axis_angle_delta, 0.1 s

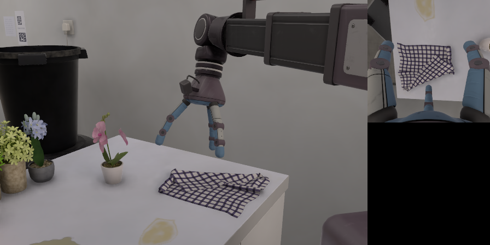R 649 197 1099, -22 20 -95, 93 33 -15, 142, tips 0 -83 147, 71 41 147, -71 41 146. Camera -77 369 1367, 94 -18 -28, -19 -98 0

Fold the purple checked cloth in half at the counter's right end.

position: 0.6 0.3 -0.3; rotation: -0.56 -0.73 0.39 3.8; thumb: 0.0 0.4 0.0; index: -0.3 -0.2 0.0; middle: 0.3 -0.2 0.0
